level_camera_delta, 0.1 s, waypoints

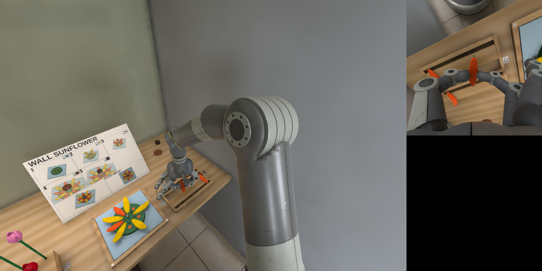R -100 674 500, -1 100 -3, -95 -2 -30, 13, tips 0 -21 158, 30 111 167, 0 15 160, -30 114 165. Base. Camera 751, 0 60 80, 100 0 0

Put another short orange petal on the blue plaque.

R453499458498581494488t500504498i500488507m500495497r500487508 B500500500
